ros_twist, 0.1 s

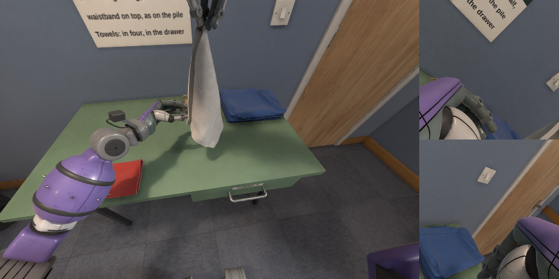R 524 -52 1198, 8 -12 -99, 57 -81 14, 0, tips 15 40 125, 21 52 126, 4 48 126, -13 47 121. L 552 9 970, 9 -98 -17, -100 -9 0, 26, tips 15 -26 124, 21 -67 125, 4 -67 125, -12 -68 122. Base. Head -9 49. Camera 181 -12 1247, 65 -10 -75, -15 -99 0

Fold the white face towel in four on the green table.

right_twist: {linear: {x: 0.000, y: 0.000, z: 0.000}, angular: {x: 0.00, y: 0.00, z: 0.00}}
right_gripper: {position: 0.000}
right_thumb: {thumb_x: 0.000, thumb_y: 0.000, thumb_z: 0.000}
right_index: {index_x: 0.000, index_y: 0.000, index_z: 0.000}
right_middle: {middle_x: 0.000, middle_y: 0.000, middle_z: 0.000}
right_ring: {ring_x: 0.000, ring_y: 0.000, ring_z: 0.000}
left_twist: {linear: {x: 0.000, y: 0.000, z: 0.000}, angular: {x: 0.00, y: 0.00, z: 0.00}}
left_gripper: {position: 0.026}
left_thumb: {thumb_x: 0.000, thumb_y: 0.000, thumb_z: 0.000}
left_index: {index_x: 0.000, index_y: 0.000, index_z: 0.000}
left_middle: {middle_x: 0.000, middle_y: 0.000, middle_z: 0.000}
left_ring: {ring_x: 0.000, ring_y: 0.000, ring_z: 0.000}
cmd_vel: {linear: {x: 0.000, y: 0.000}, angular: {z: 0.00}}
head: {pan: 0.00, tilt: 0.00}
